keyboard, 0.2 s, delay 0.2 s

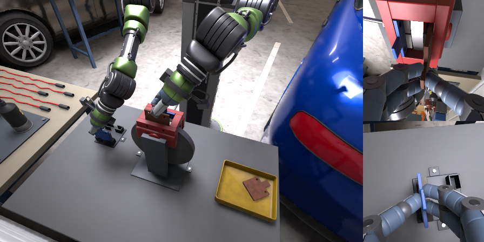R -302 562 469, -43 86 28, 38 -11 92, 0, tips 0 -8 144, 12 7 146, -12 7 146. L -53 347 362, -48 83 29, -38 10 -92, 0, tips 0 8 145, 12 -8 146, -12 -7 146. Base. Camera 675, 3 74 67, 100 -3 0

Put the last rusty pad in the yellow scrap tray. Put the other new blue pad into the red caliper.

R> d14 r34 s19 j1 L> d15 r12 s20 q7 middle 0 1 0
